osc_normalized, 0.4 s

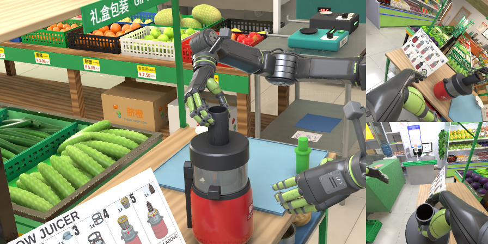R 511 -23 343, -48 44 -76, 68 74 0, 43, tips 15 17 124, 24 75 125, 7 76 125, -10 40 63, -21 40 56. L 333 285 346, 15 -88 -45, -89 -32 32, 96, tips 15 12 123, 21 -106 124, 4 -106 125, -13 -107 122, -28 -104 102. Base. Camera 453 1290 905, 10 -91 -40, -99 -8 -6

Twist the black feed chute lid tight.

[-0.003, -0.010, -0.007, -0.008, -0.004, -0.646, 0.41, 0.000, 0.000, 0.000, 0.000, 0.000, 0.000, 0.000, 0.000, 0.000, 0.000, 0.000, -0.009, -0.003, -0.001, -0.010, -0.001, -0.002, 0.001, 0.000, 0.000, 0.000, -1.00, 0.000, 0.000, 0.000, 0.000, 0.000, 0.000, 0.000, 0.000, 0.000, 0.000, 0.000, 0.000, 0.000, 0.000, 0.000, 0.000, 0.000, 0.000]
